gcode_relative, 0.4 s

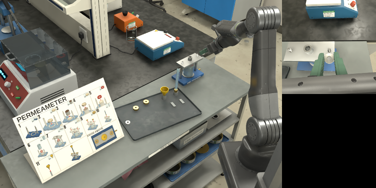R 696 109 172, 53 45 -72, 64 -77 0, 21. Base. Camera -779 572 1140, 76 -6 -65, -7 -100 1

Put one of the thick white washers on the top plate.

G91 G1 X24.0 Y19.3 Z-11.0 A0.0 B0.0 C0.0 S0.0
